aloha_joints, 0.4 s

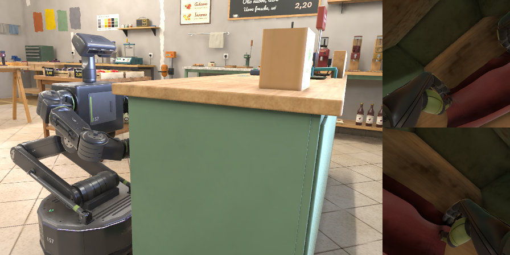R joints 69 14 -88 75 37 -66 72, 591 -15 416, -1 1 -100, 100 0 -1, 22, tips 14 27 124, 21 64 124, 4 64 125, -12 60 122, -27 62 109. L joints 25 17 -15 101 9 -75 18, 570 211 451, 16 1 -99, -99 -1 -16, 0, tips 16 -39 124, 22 -53 126, 4 -53 125, -13 -47 122, -27 -49 110. Torso joints 11. Camera 1068 -929 948, -46 86 -23, 88 48 2
[0.428, 0.293, -0.261, 1.758, 0.161, -1.316, 0.314, 0.00, 0.016, -0.039, 0.124, 0.022, -0.053, 0.126, 0.004, -0.053, 0.125, -0.013, -0.047, 0.122, -0.027, -0.049, 0.110, 1.212, 0.249, -1.537, 1.303, 0.645, -1.149, 1.248, 0.23, 0.014, 0.027, 0.124, 0.021, 0.064, 0.124, 0.004, 0.064, 0.125, -0.012, 0.060, 0.122, -0.027, 0.062, 0.109, 0.011]

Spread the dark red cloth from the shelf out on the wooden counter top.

[0.428, 0.293, -0.261, 1.759, 0.161, -1.316, 0.314, 0.00, 0.016, -0.048, 0.120, 0.021, -0.047, 0.123, 0.005, -0.050, 0.124, -0.013, -0.047, 0.122, -0.027, -0.049, 0.110, 1.237, 0.252, -1.554, 1.313, 0.648, -1.148, 1.265, 0.23, 0.015, 0.028, 0.124, 0.021, 0.064, 0.125, 0.004, 0.065, 0.126, -0.012, 0.060, 0.122, -0.027, 0.061, 0.109, 0.011]
